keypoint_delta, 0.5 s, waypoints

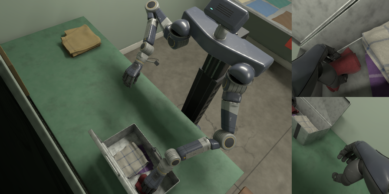R 12 1028 847, -13 97 -22, -56 -26 -79, 39, tips 15 20 124, 21 74 125, 4 74 126, -13 74 122, -27 77 109. L 129 1213 296, -7 100 -6, 71 9 70, 35, tips 16 -26 123, 21 -74 125, 4 -77 125, -13 -74 122, -27 -76 109. Base. Camera 2041, 8 80 59, 100 -10 0

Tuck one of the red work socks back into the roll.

R500500500497499496502501503t500500500i500500500m500499500r500499500l500500500 L500500500506501506495500495t500505501i500497500m500499500r500502500l500501500 B500500500
